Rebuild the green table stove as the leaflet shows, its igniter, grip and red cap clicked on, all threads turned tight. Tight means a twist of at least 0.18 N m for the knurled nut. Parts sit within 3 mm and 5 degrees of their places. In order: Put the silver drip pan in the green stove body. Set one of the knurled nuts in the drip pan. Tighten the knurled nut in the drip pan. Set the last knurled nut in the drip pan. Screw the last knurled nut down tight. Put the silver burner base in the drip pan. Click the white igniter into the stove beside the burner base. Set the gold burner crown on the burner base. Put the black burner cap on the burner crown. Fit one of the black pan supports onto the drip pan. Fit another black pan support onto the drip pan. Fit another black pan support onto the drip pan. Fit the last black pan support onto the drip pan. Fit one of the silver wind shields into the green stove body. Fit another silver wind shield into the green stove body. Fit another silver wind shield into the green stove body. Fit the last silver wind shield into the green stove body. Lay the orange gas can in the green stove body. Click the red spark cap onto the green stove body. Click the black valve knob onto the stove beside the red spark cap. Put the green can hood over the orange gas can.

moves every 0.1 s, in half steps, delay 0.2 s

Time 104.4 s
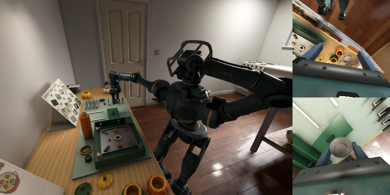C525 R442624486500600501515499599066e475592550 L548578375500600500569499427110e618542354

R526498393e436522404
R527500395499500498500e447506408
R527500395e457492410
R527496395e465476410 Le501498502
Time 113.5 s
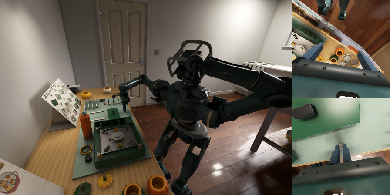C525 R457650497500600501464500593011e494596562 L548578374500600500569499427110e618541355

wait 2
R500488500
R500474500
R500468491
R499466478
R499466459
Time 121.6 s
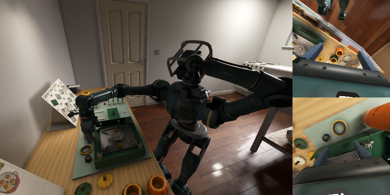C525 R431630389501600500478500598080e457587458 L548578374500600500569499427110e618542355

R473558495499510503500
R488548497499506503500
R496534500501504502500
R499518498
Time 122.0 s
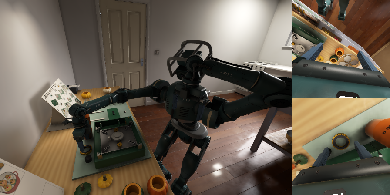C525 R420644387501600500488500599081e461592450 L548578374500600500569499427110e618542355

R499508498
R500502500
hold
hold
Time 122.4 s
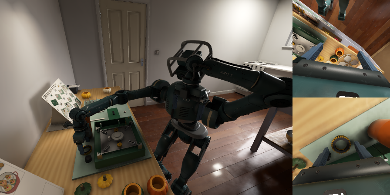C525 R420648387500600501489499599081e461595450 L548578374500600500569499427110e618542355

hold
hold
R502510499497500499500
R502522499
R502528499
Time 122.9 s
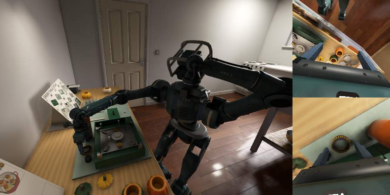C525 R420648387500600500489500599081e461595450 L548578374500600500569499427110e618542355

R502524499
R500514500
hold
hold
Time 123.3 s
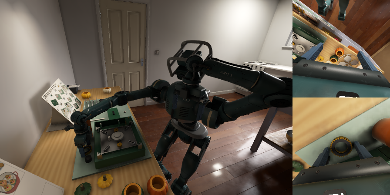C525 R420653387501600500489500599081e460597451 L548578374500600500569499427110e618542355

R500500500500500500460
R500500500500500500460
R500500500500500500460
R500500500500500500460
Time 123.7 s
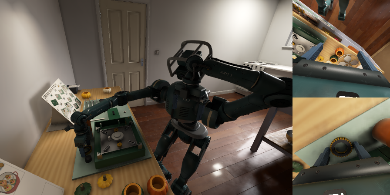C525 R420653387500600500489500599072e460598451 L548578374500600500569499427110e618542355

R500500500500500500490
R500500500500500500490
R500500500500500500490
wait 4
R500488500
R500474500500498500500
R502456499500496500500
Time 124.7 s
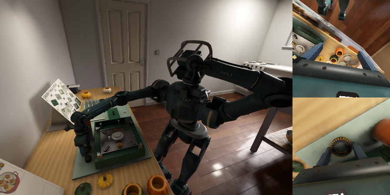C525 R420653387501600500489500599065e460598451 L548578374500600500569499427110e618542355

R506442499500496500500
R514426502500494500500
R523418507500490500500
R537420509499488498500
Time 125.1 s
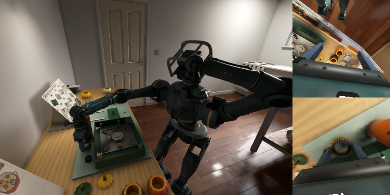C525 R421642387500600500487500599065e460593451 L548578374500600500569499427110e618542355

R549430511501490497500
R563446513502490499500
R576462516500488500500
R586476520499488498500
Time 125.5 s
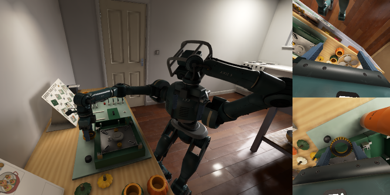C525 R430626389501600500479500598065e458586457 L548578374500600500569499427110e618542355

R596488522501488497500
R595498520502488499500
R588504519501490497500
R571512516501492497500
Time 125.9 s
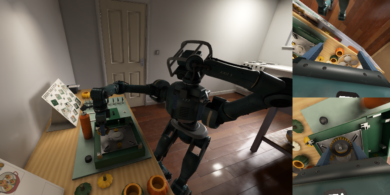C525 R449621394500600500469500595065e454584466 L548578374500600500569500427110e618542355

R553520511
R531524506502498499500
R514522502
R504516500499498498500
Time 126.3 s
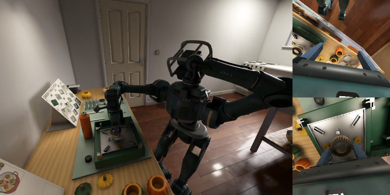C525 R464624397501600500465500594065e453586469 L548578374500600500569500427110e618542355

R500508500
R500502500
hold
hold
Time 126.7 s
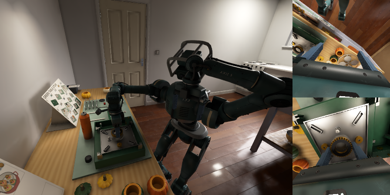C525 R464627397501600500464501593065e452587470 L548578374500600500569499427110e618542355

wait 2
R502500499
R502504499501500502500
R502508499
R500508500
R500508500498500501500
R500508500
